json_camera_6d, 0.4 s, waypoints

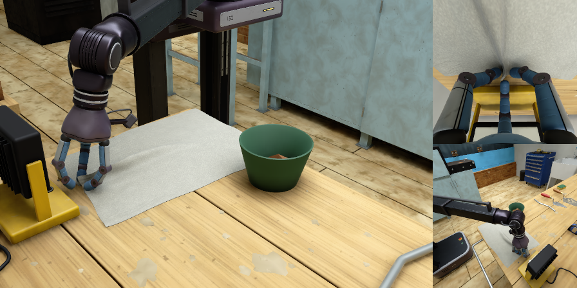R -255 68 905, -20 92 33, 18 37 -91, 19, tips 0 -16 146, 15 10 146, -16 9 147. Camera 1369, 1 -87 -49
{"arm": {"position": [-0.255, 0.068, 0.905], "rotation": [0.963, 0.125, 0.240, 0.180, 0.369, -0.912], "gripper": 0.019, "thumb": [0.000, -0.016, 0.146], "index": [0.015, 0.010, 0.146], "middle": [-0.016, 0.009, 0.147]}}

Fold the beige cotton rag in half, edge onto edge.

{"arm": {"position": [-0.254, 0.069, 0.906], "rotation": [0.964, 0.119, 0.238, 0.179, 0.371, -0.911], "gripper": 0.006, "thumb": [0.000, -0.010, 0.147], "index": [0.010, 0.005, 0.147], "middle": [-0.010, 0.005, 0.147]}}
